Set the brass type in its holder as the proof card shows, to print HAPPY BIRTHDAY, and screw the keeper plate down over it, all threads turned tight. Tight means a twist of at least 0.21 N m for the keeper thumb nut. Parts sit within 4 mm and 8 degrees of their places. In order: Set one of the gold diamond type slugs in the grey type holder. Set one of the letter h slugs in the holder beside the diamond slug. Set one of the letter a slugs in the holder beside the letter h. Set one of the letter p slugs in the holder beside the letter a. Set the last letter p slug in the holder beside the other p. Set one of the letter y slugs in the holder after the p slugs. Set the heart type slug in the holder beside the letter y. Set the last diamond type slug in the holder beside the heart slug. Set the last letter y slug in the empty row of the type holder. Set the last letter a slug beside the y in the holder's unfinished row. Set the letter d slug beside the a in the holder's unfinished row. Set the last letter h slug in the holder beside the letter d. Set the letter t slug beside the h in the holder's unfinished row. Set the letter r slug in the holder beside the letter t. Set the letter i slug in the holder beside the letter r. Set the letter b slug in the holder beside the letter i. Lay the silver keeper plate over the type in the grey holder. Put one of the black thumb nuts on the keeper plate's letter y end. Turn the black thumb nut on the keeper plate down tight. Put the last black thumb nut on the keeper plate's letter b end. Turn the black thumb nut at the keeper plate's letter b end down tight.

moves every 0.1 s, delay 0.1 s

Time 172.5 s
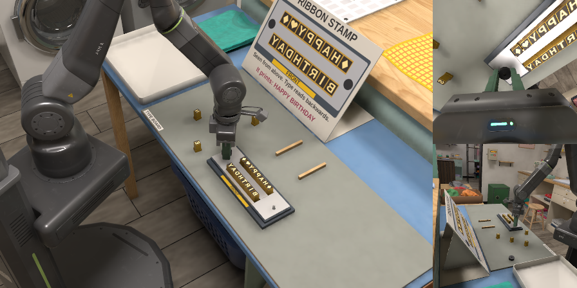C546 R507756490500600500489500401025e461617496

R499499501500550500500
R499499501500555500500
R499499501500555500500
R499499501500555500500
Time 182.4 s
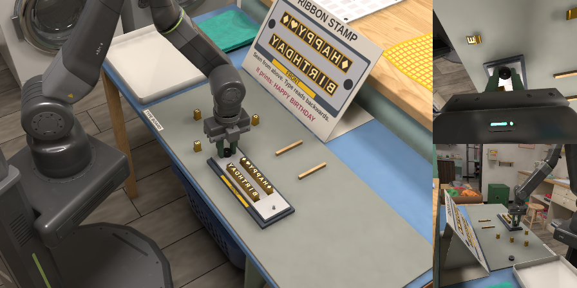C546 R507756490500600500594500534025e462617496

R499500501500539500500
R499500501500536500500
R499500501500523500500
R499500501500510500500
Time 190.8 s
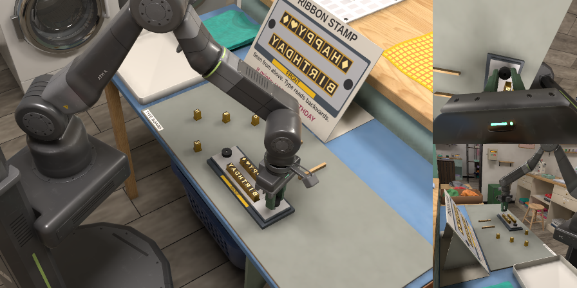C546 R535751445500600500435500424027e474627470

R499500501
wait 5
R499499501
hold
hold
hold
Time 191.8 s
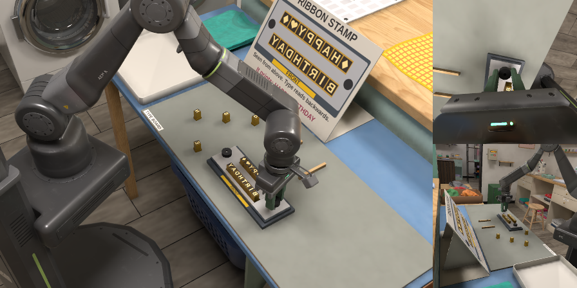C546 R535752445500600500435500424027e475627470

R499501500
R498503501
R498503501
R499503500
R500503500
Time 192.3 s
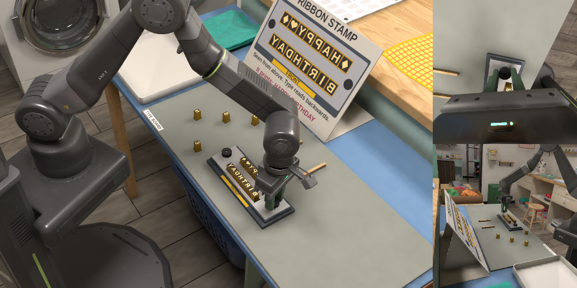C546 R534753445500600500435500424027e475627470

R500503500
R499503500
R499503500
R499503501
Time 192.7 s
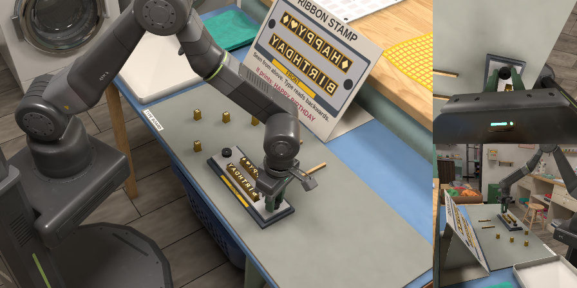C546 R535754445500600500435500424027e476628470

hold
R499500501
hold
hold
R499500501500522500500
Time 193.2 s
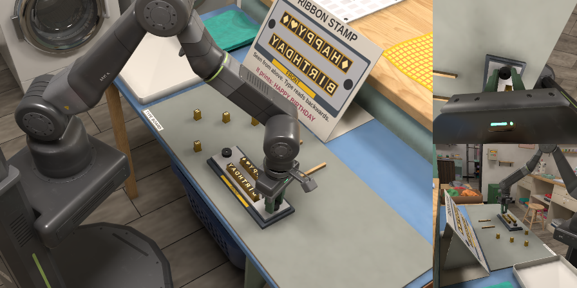C546 R535755445500600500435500424027e476629470

R499500501500544500500
R499500501500552499500
R499500501500553499500
R499500501500553500500
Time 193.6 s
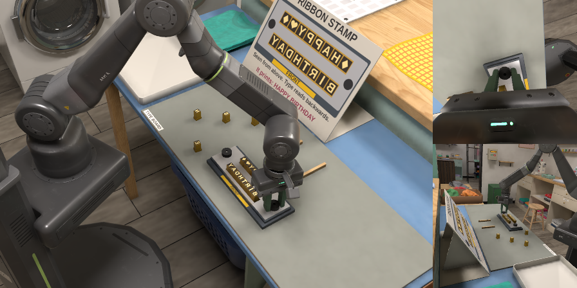C546 R535755445500600500403500475027e476629470

R499500501500553500500
R499500501500553500500
R499500501500553499500
R499500501500553499500
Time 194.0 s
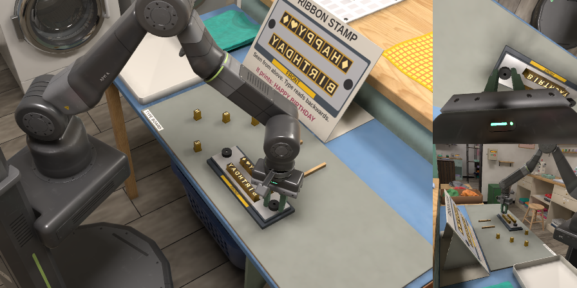C546 R535755445500600500414500551027e477629470

R499500500500553500500
R499500500500554500500
R499500500500553500500
R499500500500553500500
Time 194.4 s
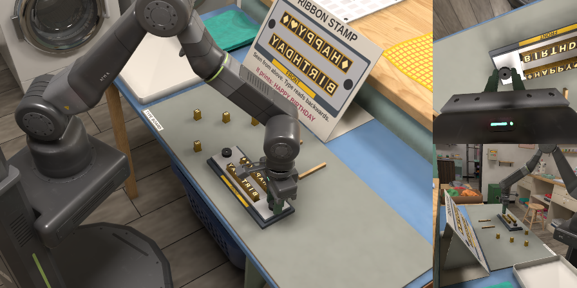C546 R535755445500600500476500597027e477629470

R499500500500553499500
R499500500500552499500
R499499500500552500500
R499499500500553500500
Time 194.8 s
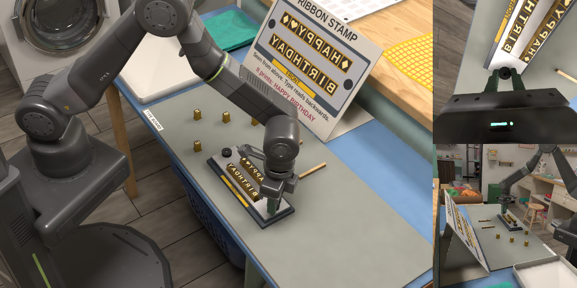C546 R535755445500600500552500586027e476629470

R499499500500553500500
R499499500500553500500
R499499500500552500500
R499499500500552500500
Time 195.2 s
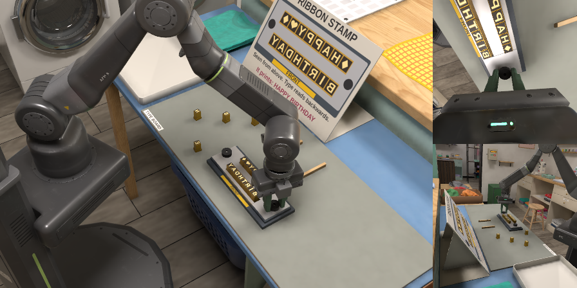C546 R535755445500600500597500523027e477629470

R499499500500553500500
R499499501500553500500
R499499501500552500500
R499499501500552500500
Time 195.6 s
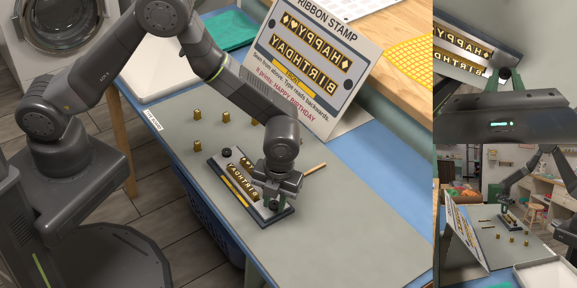C546 R535755445500600500585500448027e477629470

R499499501500553500500
R499499501500553500500
R499499501500549500500
R499499501500531500500
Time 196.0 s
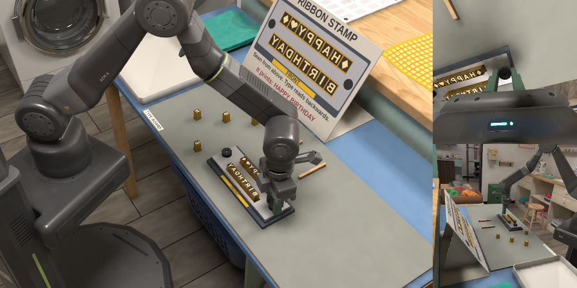C546 R535756445500600500523500403027e476629470

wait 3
R499499500500500500510
R499499500500500500508
hold
hold
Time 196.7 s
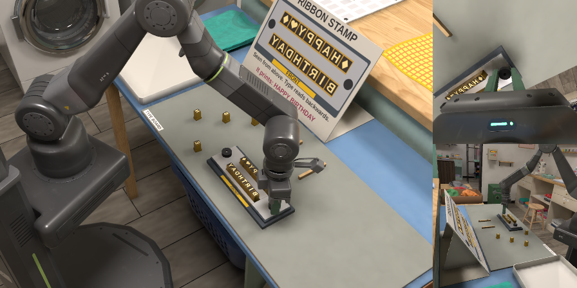C546 R535756445500600500505500400027e476629470

hold
hold
R499500501500488500500
R499500501500466500500
